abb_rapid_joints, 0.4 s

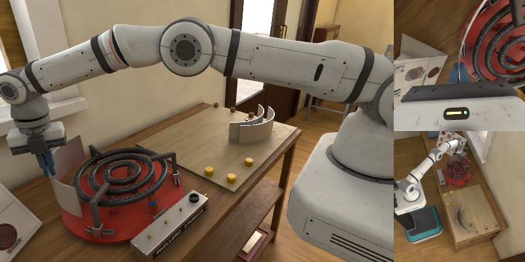R joints -31 74 36 0 71 60, 705 395 154, 0 0 -100, -48 -88 0, 3. Torso joints 576. Base. Camera 96 593 535, 52 -72 -46, -81 -59 0
MoveAbsJ [-31.5,73.6,35.6,-0.2,70.9,60.2], vmax, fine, tool0;
g_MoveTo 2.8;
Set_torso [576.3];
Set_base [0.0,0.0,0.0];

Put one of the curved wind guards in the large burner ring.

MoveAbsJ [-31.5,75.7,35.5,-0.2,68.8,60.1], vmax, fine, tool0;
g_MoveTo 0.0;
